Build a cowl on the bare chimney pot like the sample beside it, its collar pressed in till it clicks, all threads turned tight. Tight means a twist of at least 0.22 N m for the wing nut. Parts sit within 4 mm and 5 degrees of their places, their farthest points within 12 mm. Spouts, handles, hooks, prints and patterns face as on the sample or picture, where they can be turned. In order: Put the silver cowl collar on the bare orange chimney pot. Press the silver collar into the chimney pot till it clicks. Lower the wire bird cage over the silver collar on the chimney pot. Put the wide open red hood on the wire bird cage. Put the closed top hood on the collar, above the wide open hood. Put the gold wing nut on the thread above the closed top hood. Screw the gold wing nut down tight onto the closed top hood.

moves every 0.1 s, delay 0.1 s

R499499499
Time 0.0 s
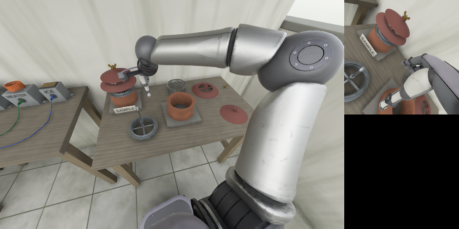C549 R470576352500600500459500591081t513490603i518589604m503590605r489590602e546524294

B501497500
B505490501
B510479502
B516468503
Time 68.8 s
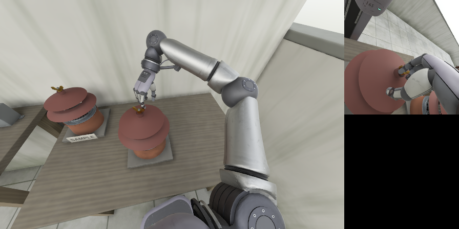C549 R475578331500600500447499415025t513512605i513562605m505537563r492534555e545554316

Ri500502501
Ri500503501
Ri500504501
Ri500505500
R499500495
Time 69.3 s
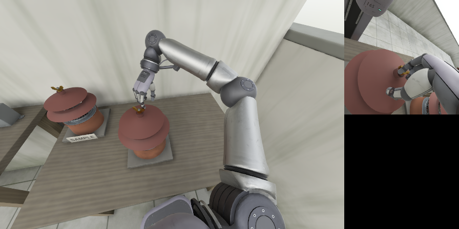C549 R475578331500600499447499415025t513512605i513563606m505537563r492534555e544554316

R499500490i499505500
R496500485i499506500
R492499482e502502500
R486499484
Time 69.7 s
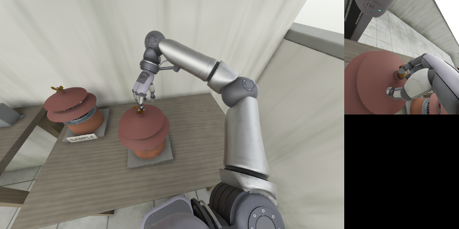C549 R474578328500600500447499415026t513512605i513565605m505537563r492534555e545554315

R479499489i500505500
R476500499
R477500510i499504500
R484500519
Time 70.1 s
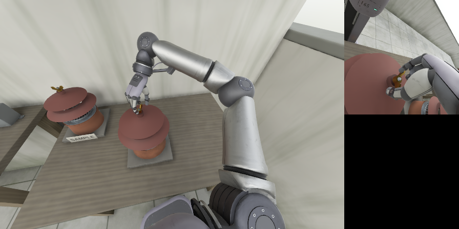C549 R468577326500600500447500415027t513512605i513568605m505537563r492534555e540554317

R494500524
R506500523i499499500
R517500519i499497500
R524500510i500495500
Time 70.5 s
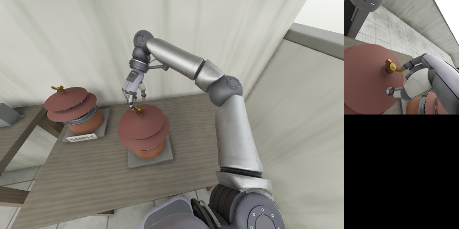C549 R467578333500600499447499415030t513512605i512572605m505537563r492534555e536554317

R527499499i501494500
R523499487i501493500
R517499478i502493500
R506500473i502494500e518504498
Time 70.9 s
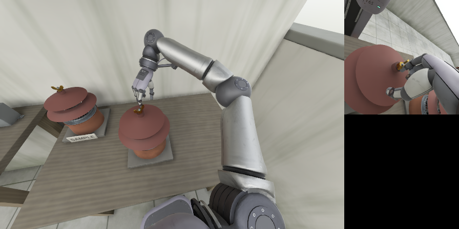C549 R475578333500600500447500415027t513512605i511567605m505537563r492534555e545554316

R494500472
R483500477
R475500486i500502500
R473500497i500504501
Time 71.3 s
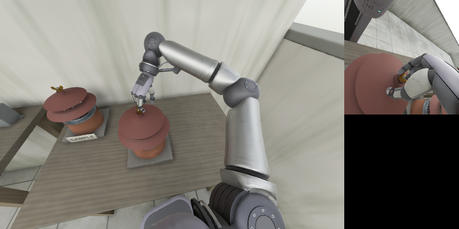C549 R473578325500600500447500415024t513512605i513561605m505537563r492534555e545554316

R475500509i500505501
R482500518i499505501
R491500525i499504500
R503500525i499502499
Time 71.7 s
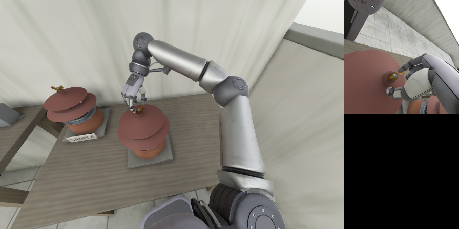C549 R465578329500600499447499415027t513512605i514567606m505537563r492534555e536554317

R514500521i499500499
R520499512
R521499503i499496500
R518499496i500495500
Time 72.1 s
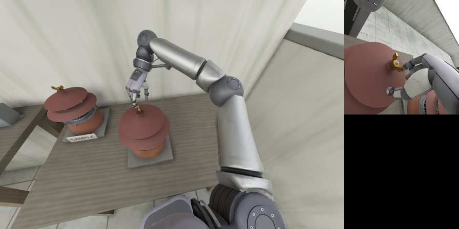C549 R470578335500600500447499415029t513512605i512571605m505537563r492534555e539554317

R513499492i501493500
R509499491i502493500
R505499492i502493500
Ri502493500
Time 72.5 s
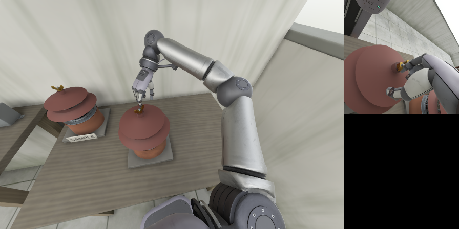C549 R474578333499600500446500416028t513512605i511568605m505537563r492534555e543554316

Ri503494500
Ri503494500
hold
hold
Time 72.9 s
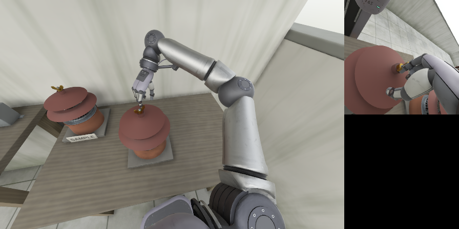C549 R474578333499600500446499416027t513512605i511566605m505537562r492534555e544554316

R500495499500494499500t500505500i502493500
R496490500500490499500i502494500
R493486495500487500500
R491484488501487500500t500504500i501495500
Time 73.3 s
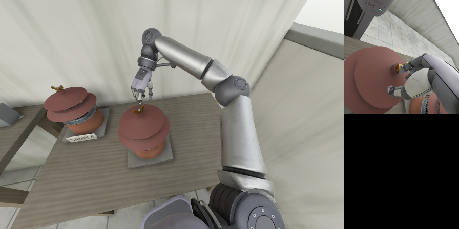C549 R472576333500600500453500412020t513516605i513561605m505537562r492534555e538553316

R489489482501487500500t499504500i500496500
R489493479500487500500t500504500i500496500
R489497478500487500500t500504499i500496499e489501501
R490500479500488500500t502520494i503481494m500500498r500500498
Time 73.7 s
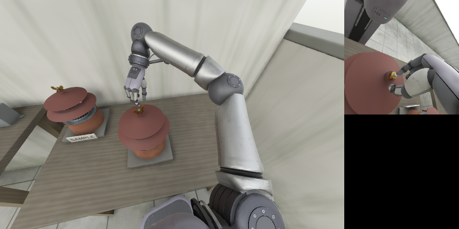C549 R469573327500600500467500406014t513521604i513557605m505537562r492534555e534551316

R492507485500491500500t501508498i501493498m500500499r500500499
R495514492t502520493i503482493m500500498r500500498
R498518497t499490503i498511504m500500501r500500501
R500517499500501500500
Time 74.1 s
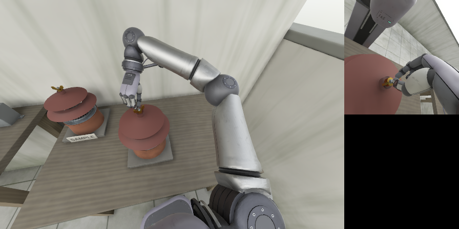C549 R467577324500600500475500403000t514534601i516545602m505537561r492534554e533553317

R500511499500508500500
R500507499500515499500t499491502r500500501
R500504499500523499500t500493502i499501500
R500502499500529500500t501495501
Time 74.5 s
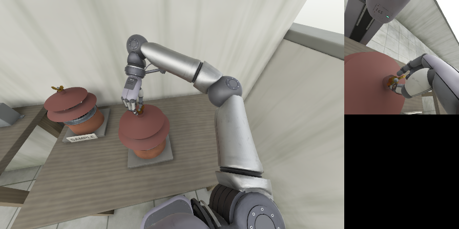C549 R467580324501600500461500408013t512521605i513556606m505537562r492534555e537554317

R500499499500534500500
R500498499500536501500t502499500e532499494
R500499499500537500500t504501500
R500498499500537501500
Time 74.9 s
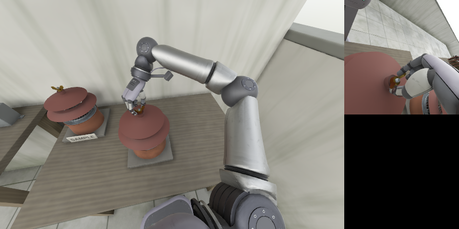C549 R467580324501600500428500431015t508519605i513557606m505537562r492534555e547553315

R500498499500537500500t506502500i499500499
R500498499500536501500t508502500
R500498499501534500500t509502500i499499499
R500498499501532501500t511503500e520493489
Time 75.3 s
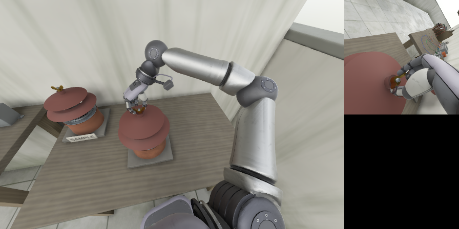C549 R467580324501600500406500466015t507520604i513558605m505537562r492534555e556551311

R500498499501530500500t507509499i500493499
R500498499500528501500t507518495i502484495m500500497r500500498
R499498498500525500500t506519495i501483495
R499498499500522500500i500483494r500500497
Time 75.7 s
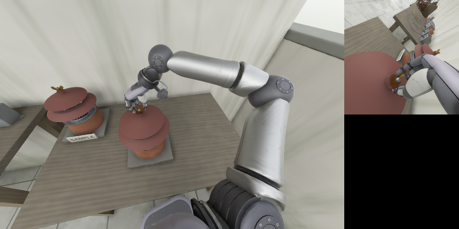C549 R467580324500600500400500498005t506528602i515553604m505537560r492534554e560548308

R500498499501518500500t508513496i500486495m500500497
R500498500501515500500t510514496i501487495r500500498
R500498501500510500500t511511498i500490497m500500497r500500498
R500498501500506500500t511506500i499494499m500500497r500500498
